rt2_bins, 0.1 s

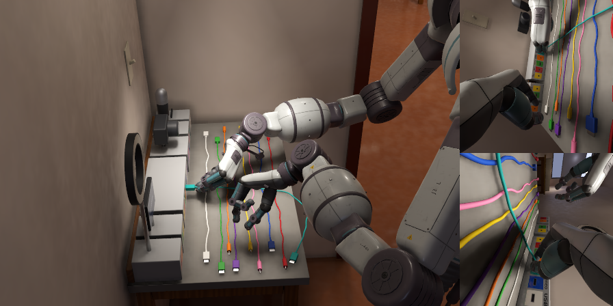R 729 1 40, 80 28 -53, -24 96 14, 0, tips 23 48 152, 25 65 153, 9 54 84. L 554 202 104, 32 55 -77, -90 44 -7, 8, tips 21 -38 153, 23 -78 155, 9 -54 93. Base. Camera 327 1274 1084, 19 -80 -57, -98 -21 -4

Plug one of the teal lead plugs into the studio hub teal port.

0 130 128 127 128 128 128 255 128 128 128 128 128 128 128 128 127 128 128 128 128 128 128 238 128 128 128 128 128 128 128 128 128 128 128 128
